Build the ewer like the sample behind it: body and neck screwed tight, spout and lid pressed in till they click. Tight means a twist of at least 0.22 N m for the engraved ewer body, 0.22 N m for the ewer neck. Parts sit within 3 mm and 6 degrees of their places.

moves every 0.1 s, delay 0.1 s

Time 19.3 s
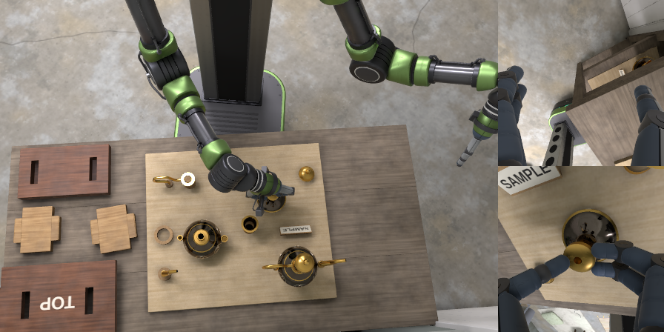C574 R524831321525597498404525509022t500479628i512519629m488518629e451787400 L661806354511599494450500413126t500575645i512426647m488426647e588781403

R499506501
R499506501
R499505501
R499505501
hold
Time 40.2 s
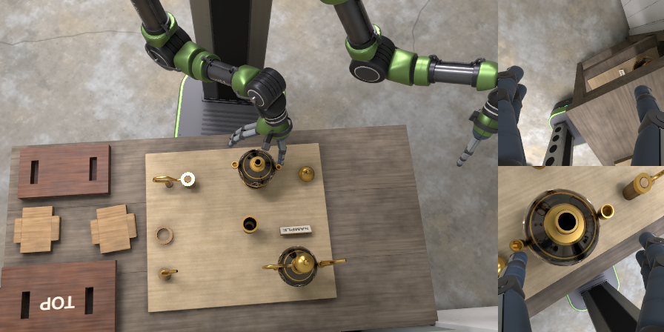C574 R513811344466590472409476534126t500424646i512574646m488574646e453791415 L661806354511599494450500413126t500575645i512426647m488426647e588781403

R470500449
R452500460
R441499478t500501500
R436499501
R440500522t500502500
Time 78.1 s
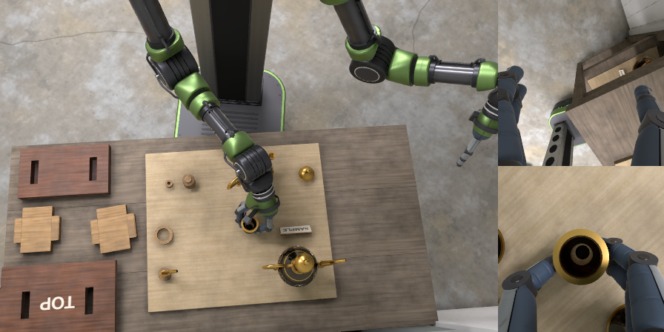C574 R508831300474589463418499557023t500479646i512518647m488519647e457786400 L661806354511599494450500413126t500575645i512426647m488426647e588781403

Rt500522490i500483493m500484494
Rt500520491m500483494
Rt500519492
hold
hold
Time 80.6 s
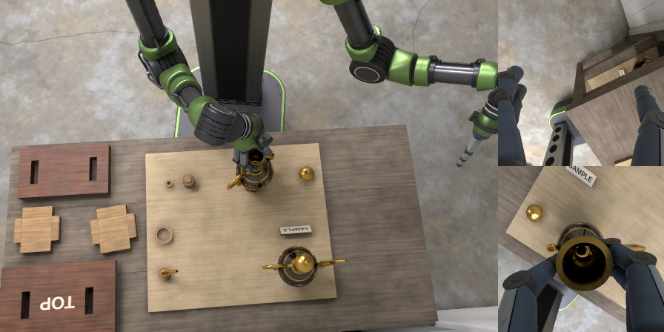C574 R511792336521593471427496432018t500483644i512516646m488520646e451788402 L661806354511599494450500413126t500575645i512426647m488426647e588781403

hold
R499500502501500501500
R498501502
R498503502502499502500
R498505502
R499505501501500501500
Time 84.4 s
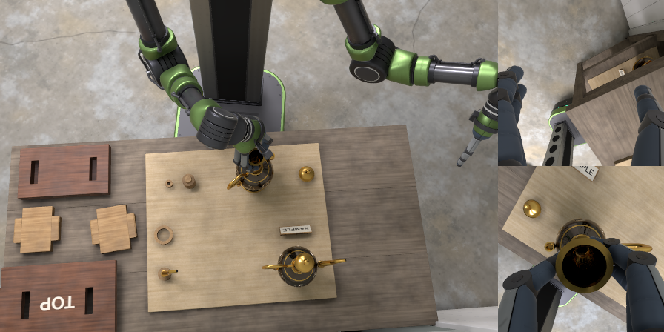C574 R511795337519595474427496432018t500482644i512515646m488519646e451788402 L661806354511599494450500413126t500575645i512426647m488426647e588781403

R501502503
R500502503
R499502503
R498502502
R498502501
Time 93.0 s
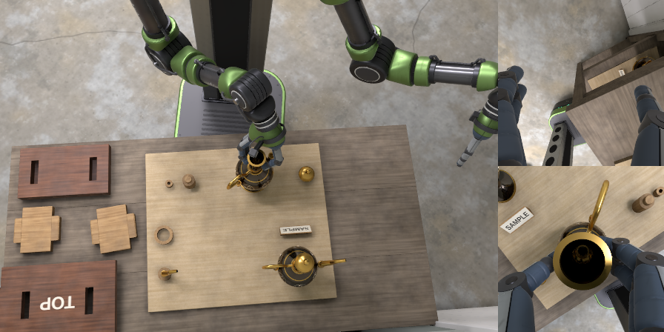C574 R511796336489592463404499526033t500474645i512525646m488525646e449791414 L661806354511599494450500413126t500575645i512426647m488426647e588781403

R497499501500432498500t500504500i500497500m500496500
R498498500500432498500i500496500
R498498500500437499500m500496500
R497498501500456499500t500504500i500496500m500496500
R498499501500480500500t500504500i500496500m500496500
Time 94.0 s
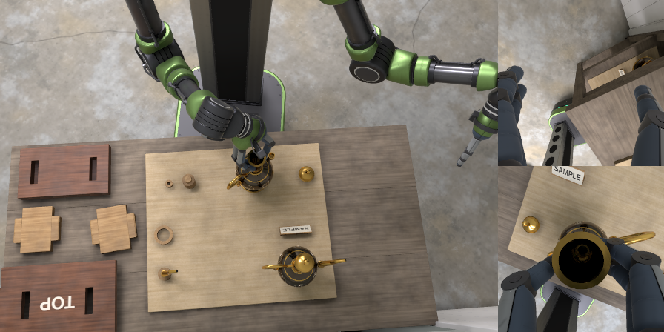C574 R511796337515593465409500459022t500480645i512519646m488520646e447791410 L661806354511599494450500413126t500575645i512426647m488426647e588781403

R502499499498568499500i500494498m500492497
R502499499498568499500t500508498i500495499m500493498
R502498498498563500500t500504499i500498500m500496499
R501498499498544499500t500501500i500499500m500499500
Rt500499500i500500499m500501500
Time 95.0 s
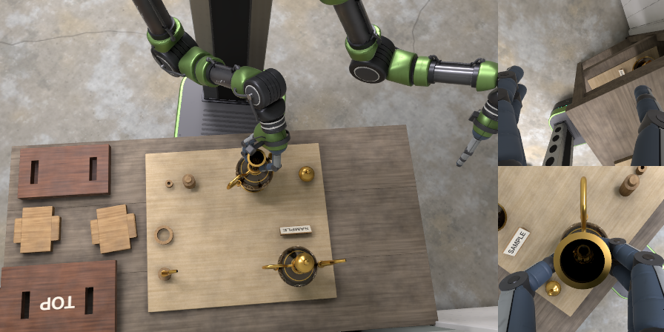C574 R512796336473592472429501571028t500477645i512522646m488523646e457789411 L661806354511599494450500413126t500575645i512426647m488426647e588781403

R499500501500497500500t500498500i500502500
R497500502501478501500t500498501i500502501
R496500503501457501500i500502501m500501500
R495500503501441500500
R495499503500435499500t500499500i500501500
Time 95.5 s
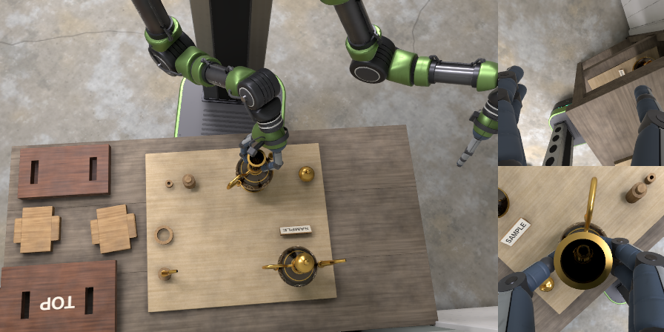C574 R511796336481592466411499545033t500474645i512525647m488525646e451791414 L661806354511599494450500413126t500575645i512426647m488426647e588781403

R496498502500432499500
R497498502500432499500t500504500i500495500m500496500
R498498501500432499500t500505500m500495500
R498498500501437498500i500495500
R497499500501456499500t500505500i500495500m500495500
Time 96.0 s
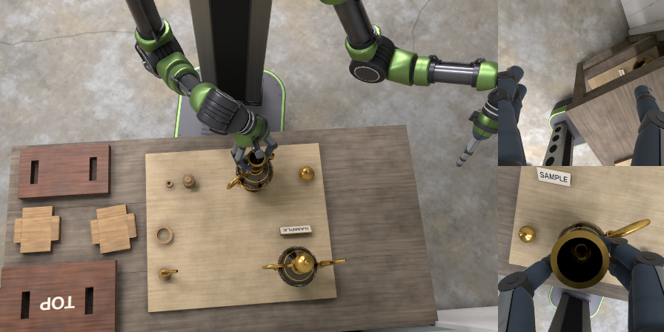C574 R511796337519592466415499448027t500477645i512521647m488522647e448790408 L661806354511599494450500413126t500575645i512426647m488426647e588781403

R498499500501480499500t500503499i500498499m500498499
R499499502500514500500t500507497i500495498m500495498
R501499502500542501500t500511496i500492497m500493497
R502499503500560501500
R502499501500566500500t500511496i500492498m500492498
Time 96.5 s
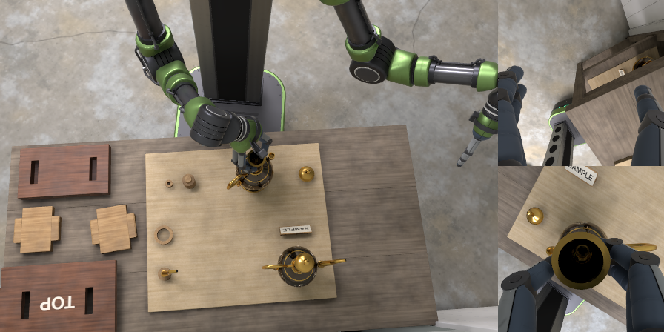C574 R511796337522592469418500442021t500480645i512517646m488519646e448790408 L661806354511599494450500413126t500575645i512426647m488426647e588781403

R502499500499568499500
R502499500498569500500m500491498
R502499499498569500500t500511496
R502499499498564500500t500509497i500494498m500494498
R501498499498544499500t500503499i500498499m500498499
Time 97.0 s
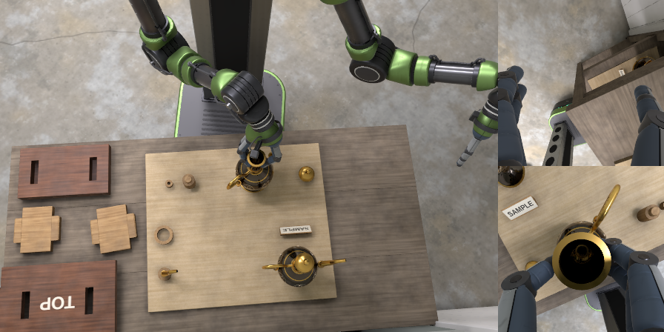C574 R511796336483593466408498539020t500481644i512517646m488518646e452791413 L661806354511599494450500413126t500575645i512426647m488426647e588781403

Rt500499500i500501500m500501500
Rt500497500i500502500m500502500
Rt500496500i500503500m500503500
Rt500496500i500503500m500503500
Rt500498500i500503500
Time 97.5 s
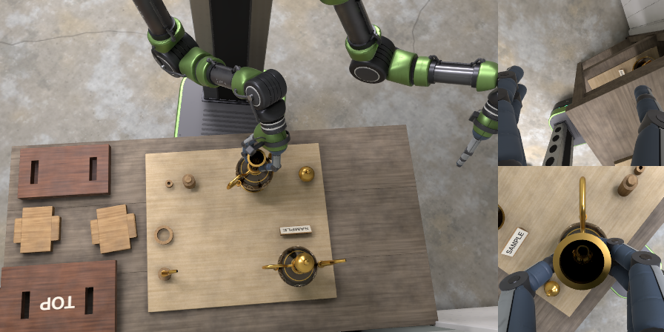C574 R511796336472592473430499571026t500477645i512520646m488522646e457789411 L661806354511599494450500413126t500575645i512426647m488426647e588781403

Rt500498500i500504500m500502500
R499500501500497500500t500498501i500504500m500502500
R499500502500478500500
R497500503499457500500
R496500504499441500500
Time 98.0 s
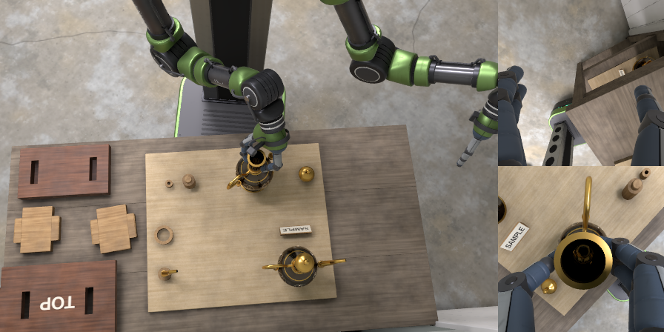C574 R511796336478592468415499553034t500474645i512525646m488525646e454790413 L661806354511599494450500413126t500575645i512426647m488426647e588781403

R496499503500434499500
R496498502500432499500
R497498501500431499500t500504500i500496500m500496500
R498498501500432499500t500505500
R498498500501437499500t500505500i500496500m500496500
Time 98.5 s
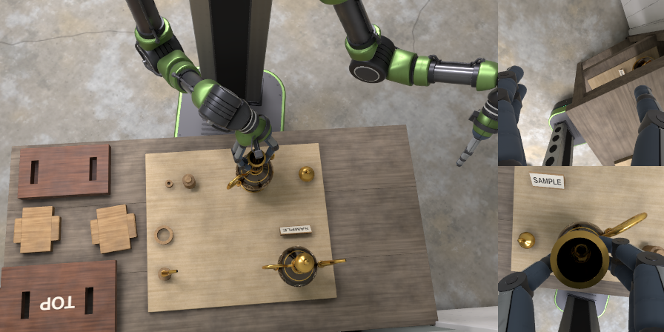C574 R511796337512592463406499466031t500476646i512523646m488523646e447791413 L661806354511599494450500413126t500575645i512426647m488426647e588781403

R498498500501456499500t500505500i500496500m500496500
R498499501501480499500i500496500m500496500
R499500502500514500500t500504499i500498500m500498500
R501500502500542501500t500508496i500496498m500494498
R502500502500560501500t500513495i500493498m500491497
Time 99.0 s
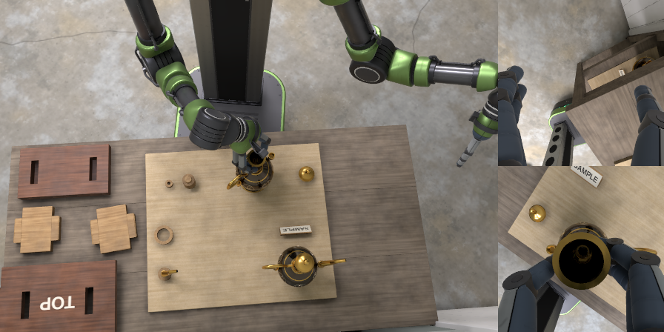C574 R511796337525592470424500435022t500480646i512519646m488520647e448789406 L661806354511599494450500413126t500575645i512426647m488426647e588781403

R502499501500566500500t500510496i500494498
R502499501499568499500t500510497i500493498m500490497
R502499500498569499500
R502498499498568499500
R502498499498564499500t500508497i500496498m500493497
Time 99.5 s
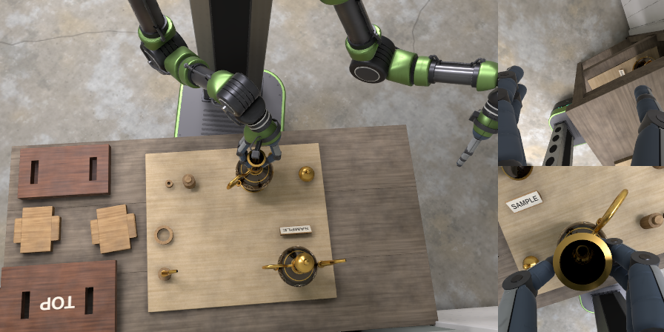C574 R511796336487592464404498529020t500481645i512517646m488520646e449791414 L661806354511599494450500413126t500575645i512426647m488426647e588781403

R501498500498545499500t500503499i500499499m500498499
Rt500499500i500501500m500501500
Rt500497500i500502500m500502500
Rt500496500i500503500m500503500
Rt500496500i500504500m500503500
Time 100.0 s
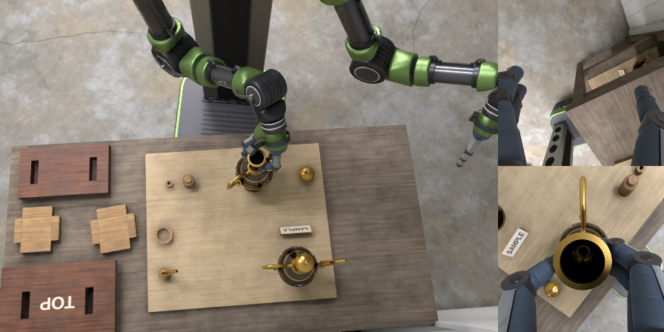C574 R511796336472592473430500571025t500479645i512520646m488522647e457789411 L661806354511599494450500413126t500575645i512426647m488426647e588781403

R500499501
Rt500497500i500503500
hold
Rt500498501i500502501
R498500502500488500500
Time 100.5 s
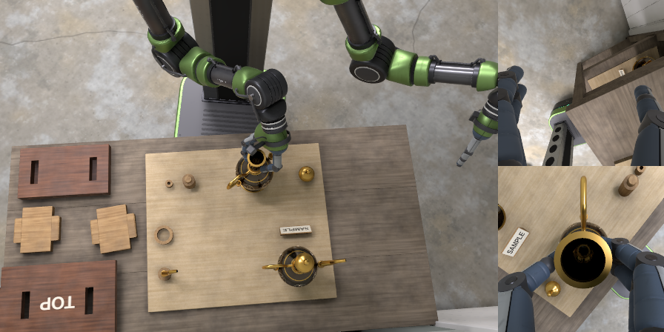C574 R512796336472592472430500571032t500475645i512524646m488525647e457789411 L661806354511599494450500413126t500575645i512426647m488426647e588781403

R497500503500467500500
R495500503500448500500
R495499503500437499500
R495499502500433499500
R496499502500431499500
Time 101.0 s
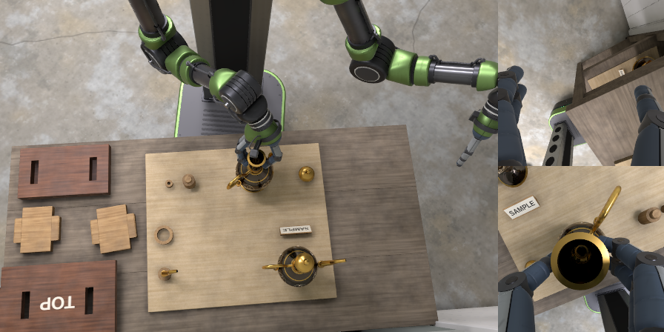C574 R511796337496592461400499507034t500474646i512525647m488525647e448791415 L660806354511599494450500413126t500575645i512426647m488426647e588781403

R497498501500432499500t500506500i500494500m500495500
R498498500500433499500
R498498500500445499500t500506500i500494500m500495500
R498498501501466499500t500501500i500499500m500499500
R499499502501497500500t500504498i500498499m500498499
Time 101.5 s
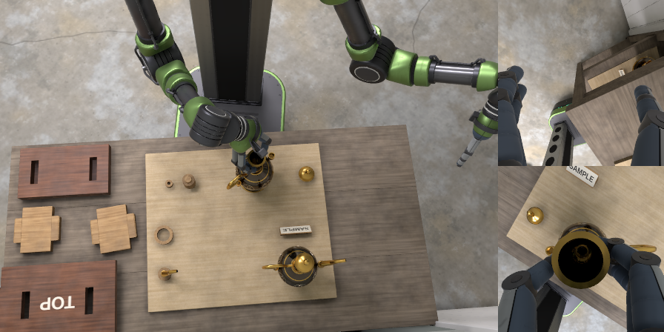C574 R511796337527592471429499430024t500479646i512519647m488520647e448790407 L661806354511599494450500413126t500575645i512426647m488426647e588781403

R500500502501529500500t500509497i500495498m500495498
R502500502500552500500t500513495i500491497m500491497
R502499502500564500500
R502499501499568500500t500512496i500491497m500491498
R502499500499569499500
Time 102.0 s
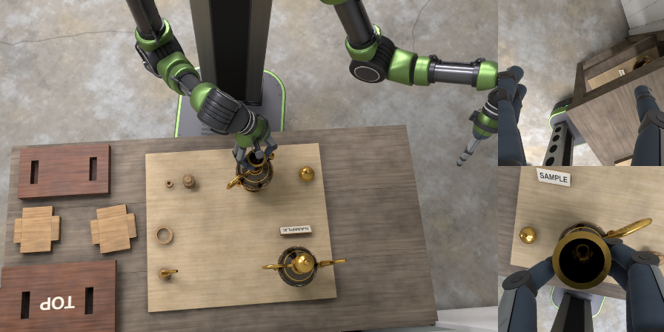C574 R511796337504593462401499488020t500481645i512518646m488519646e448791413 L661806354511599494450500413126t500575645i512426647m488426647e588781403

R502499499498568499500
R502499498498568499500
R501498498498555499500t500506498i500496499m500496499
R500498499498533499500t500499500i500500501m500499500
Rt500498500i500501500m500501500
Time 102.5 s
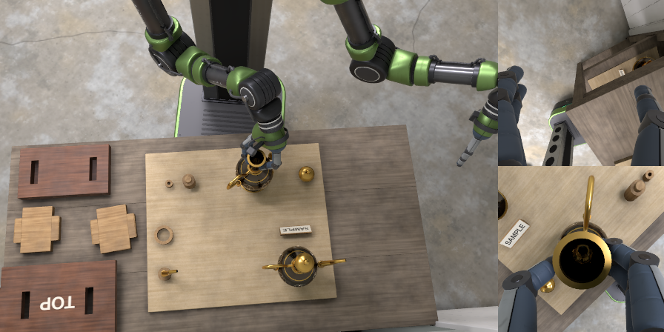C574 R512796336473592472427500569021t500481645i512518647m488520647e457789412 L661806354511599494450500413126t500575645i512426647m488426647e588781403

Rt500497500i500502499m500502499
R499499501t500496500i500504499m500503499
Rt500496500i500504500m500503500
Rm500503500
Ri500503500
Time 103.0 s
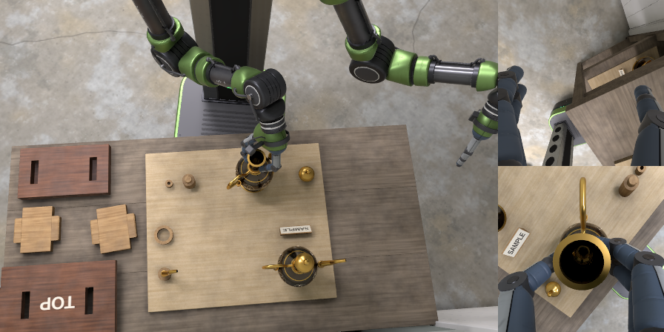C574 R511796336472592472430501571029t500476645i512522646m488523646e457789411 L661806354511599494450500413126t500575645i512426647m488426647e588781403

R499500502501488500500t500498500i500503500
R498500503501467501500
R496500504501447501500
R496499504500436500500t500499501m500501501
R496499503500433499500
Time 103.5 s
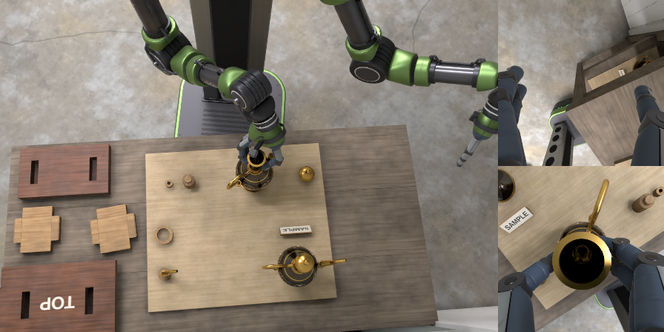C574 R511796337488592463403498526034t500474645i512525646m488525646e450791414 L661806354511599494450500413126t500575645i512426647m488426647e588781403

R497499502500432498500
R497498501500432498500t500505500i500496500m500495500
R497498500501433499500t500506500m500494500
R498498500501445499500t500506500m500494500
R498498500501466499500t500505500i500496501m500495500
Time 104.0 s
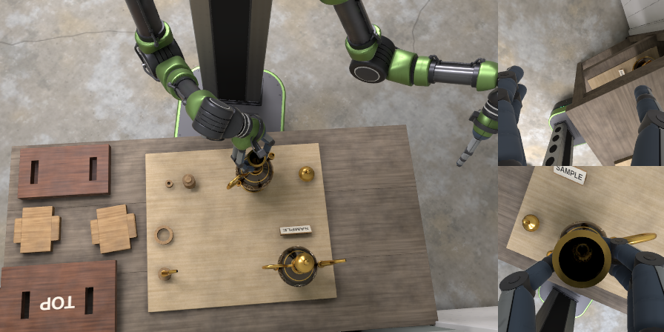C574 R511796337525592471425499434026t500479646i512522646m488521647e448790406 L661806354511599494450500413126t500575645i512426647m488426647e588781403

R499499501500497500500i500496501
R500499502500529500500t500502499i500499500m500498499
R502500503500552501500t500506497i500498498m500496498
R502500502500564500500t500508497i500498498m500494498
R502499501499568500500t500509497i500496498m500492498
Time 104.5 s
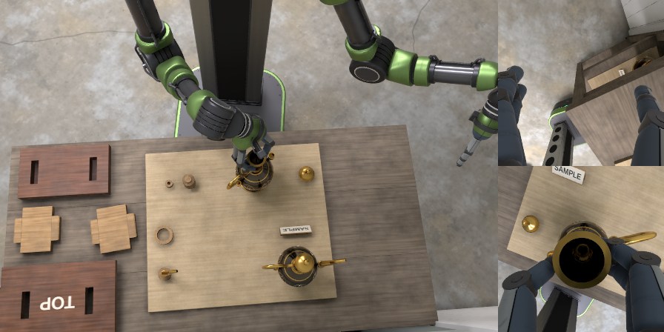C574 R511796337515593465409499458022t500481645i512520646m488520647e448790409 L661806354511599494450500413126t500575645i512426647m488426647e588781403

R502499499498569499500t500509497i500494498m500492498
R502498499498568499500t500511496i500493498m500492497
R502498498498567499500t500512496i500492498m500491497
R501498498498554499500t500506498i500496499m500496499
R500498499498533500500t500499500i500501500m500500501
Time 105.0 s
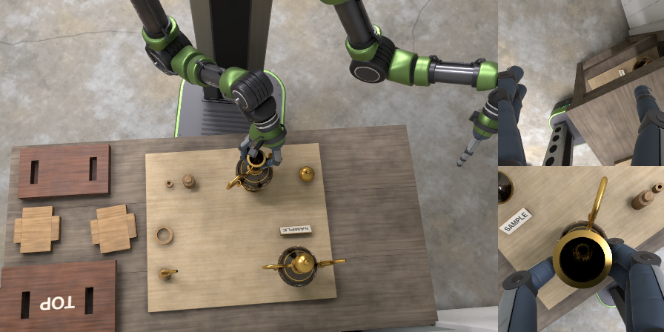C574 R512796336478592469417499556020t500482645i512519646m488518646e453790413 L661806354511599494450500413126t500575645i512426647m488426647e588781403

Rt500498500i500502500m500501500
Rt500496500i500503499m500502499
Rt500496500i500504500m500503499
Rt500496500i500503500m500503500
Rm500503500
